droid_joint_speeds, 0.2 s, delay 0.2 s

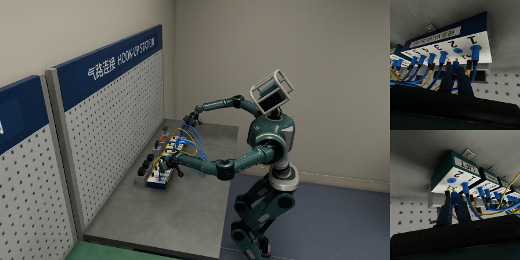R joints 92 51 -104 72 122 -41 -41, 643 -272 100, 49 50 -72, -72 69 -1, 12. L joints 89 52 -99 81 100 -37 -13, 639 243 99, 55 -42 -72, 61 79 0, 12. Torso joints 351. Base. Camera 183 1665 1101, 17 -88 -44, -98 -20 3

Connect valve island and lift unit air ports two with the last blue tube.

[-0.15, 0.00, 0.04, -0.02, 0.00, 0.09, -0.07, 1.00, -0.11, -0.02, 0.00, -0.03, -0.02, 0.09, -0.04, 1.00, 0.000, 0.000, 0.000, 0.00]
